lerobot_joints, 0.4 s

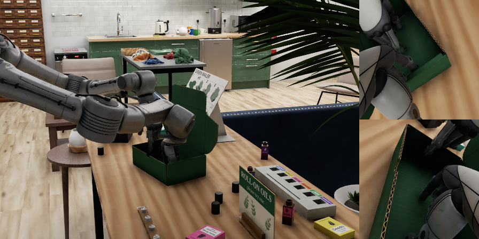R joints 60 35 -65 79 95 -55 -47, 673 -64 16, 1 0 -100, 1 100 0, 41, tips 13 12 131, 16 91 132, 7 47 80, -11 44 71. L joints 49 32 -46 98 62 -87 -12, 625 111 69, -10 33 -94, -29 89 34, 66, tips 9 10 133, 26 -101 136, 7 -44 77, -11 -44 71. Torso joints 721. Base. Camera 330 -1430 571, 26 93 -26, 96 -27 -1
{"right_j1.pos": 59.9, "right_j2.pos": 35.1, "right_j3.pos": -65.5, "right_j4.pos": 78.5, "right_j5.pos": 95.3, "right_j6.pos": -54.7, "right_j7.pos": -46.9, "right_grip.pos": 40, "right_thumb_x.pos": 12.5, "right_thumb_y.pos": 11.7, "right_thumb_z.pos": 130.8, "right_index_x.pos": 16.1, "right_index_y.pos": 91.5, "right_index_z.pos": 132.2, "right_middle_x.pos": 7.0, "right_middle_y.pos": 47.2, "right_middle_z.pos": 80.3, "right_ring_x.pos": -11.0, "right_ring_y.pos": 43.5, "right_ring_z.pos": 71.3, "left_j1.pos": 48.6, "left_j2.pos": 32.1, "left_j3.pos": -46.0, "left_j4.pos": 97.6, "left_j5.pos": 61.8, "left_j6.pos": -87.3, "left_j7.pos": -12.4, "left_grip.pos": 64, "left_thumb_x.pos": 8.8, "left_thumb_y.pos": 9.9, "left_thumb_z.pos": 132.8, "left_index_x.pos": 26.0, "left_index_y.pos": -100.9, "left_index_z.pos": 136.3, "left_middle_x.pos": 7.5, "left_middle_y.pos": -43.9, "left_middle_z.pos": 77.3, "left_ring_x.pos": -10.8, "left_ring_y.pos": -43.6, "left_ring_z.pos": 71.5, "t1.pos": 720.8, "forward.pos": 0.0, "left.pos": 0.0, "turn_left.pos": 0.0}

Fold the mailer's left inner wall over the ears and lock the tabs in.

{"right_j1.pos": 59.0, "right_j2.pos": 34.0, "right_j3.pos": -65.6, "right_j4.pos": 76.2, "right_j5.pos": 95.9, "right_j6.pos": -54.6, "right_j7.pos": -48.9, "right_grip.pos": 26, "right_thumb_x.pos": 12.5, "right_thumb_y.pos": 13.4, "right_thumb_z.pos": 130.6, "right_index_x.pos": 17.0, "right_index_y.pos": 85.6, "right_index_z.pos": 132.8, "right_middle_x.pos": 7.0, "right_middle_y.pos": 47.2, "right_middle_z.pos": 80.4, "right_ring_x.pos": -11.0, "right_ring_y.pos": 43.6, "right_ring_z.pos": 71.8, "left_j1.pos": 48.9, "left_j2.pos": 31.3, "left_j3.pos": -47.7, "left_j4.pos": 95.3, "left_j5.pos": 61.0, "left_j6.pos": -87.7, "left_j7.pos": -13.0, "left_grip.pos": 60, "left_thumb_x.pos": 8.8, "left_thumb_y.pos": 10.7, "left_thumb_z.pos": 133.1, "left_index_x.pos": 25.2, "left_index_y.pos": -93.6, "left_index_z.pos": 136.9, "left_middle_x.pos": 7.3, "left_middle_y.pos": -44.0, "left_middle_z.pos": 77.9, "left_ring_x.pos": -10.8, "left_ring_y.pos": -43.6, "left_ring_z.pos": 71.5, "t1.pos": 719.2, "forward.pos": 0.0, "left.pos": -0.1, "turn_left.pos": 0.0}
